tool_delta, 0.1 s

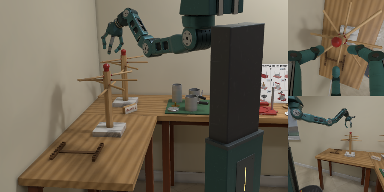R -199 274 1992, -29 94 19, 80 35 -48, 58, tips 0 -38 152, 32 18 153, -32 19 152. Base. Camera 778, -1 27 96, 100 3 0

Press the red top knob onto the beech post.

R500499489500499502499t500500500i500500500m500500500 B500500500
